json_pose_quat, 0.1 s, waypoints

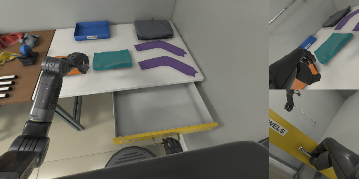R 170 -199 719, 82 -1 -57, 57 -1 82, 2, tips 16 35 124, 21 53 126, 4 50 124, -12 54 121, -27 56 109. L 589 169 923, 25 -7 -97, -93 25 -26, 42, tips 15 -18 125, 21 -75 125, 4 -75 125, -13 -76 122, -27 -78 109. Base. Head -10 56. Camera 63 -12 1434, 54 -10 -83, -18 -98 0
{"right": {"position": [0.170, -0.199, 0.719], "rotation": [0.329, 0.633, 0.621, 0.325], "gripper": 0.002, "thumb": [0.016, 0.035, 0.124], "index": [0.021, 0.053, 0.126], "middle": [0.004, 0.050, 0.124], "ring": [-0.012, 0.054, 0.121], "little": [-0.027, 0.056, 0.109]}, "left": {"position": [0.589, 0.169, 0.923], "rotation": [0.081, -0.602, 0.788, -0.104], "gripper": 0.042, "thumb": [0.015, -0.018, 0.125], "index": [0.021, -0.075, 0.125], "middle": [0.004, -0.075, 0.125], "ring": [-0.013, -0.076, 0.122], "little": [-0.027, -0.078, 0.109]}, "base": [0.000, 0.000, 0.000], "head": [-0.176, 0.978]}

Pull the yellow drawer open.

{"right": {"position": [0.170, -0.200, 0.719], "rotation": [0.326, 0.638, 0.620, 0.320], "gripper": 0.022, "thumb": [0.015, 0.024, 0.124], "index": [0.021, 0.068, 0.124], "middle": [0.004, 0.064, 0.125], "ring": [-0.012, 0.066, 0.122], "little": [-0.027, 0.066, 0.109]}, "left": {"position": [0.590, 0.169, 0.923], "rotation": [0.075, -0.602, 0.789, -0.100], "thumb": [0.015, -0.019, 0.125], "little": [-0.027, -0.077, 0.110]}, "base": [-0.001, 0.000, 0.000], "head": [-0.169, 0.976]}
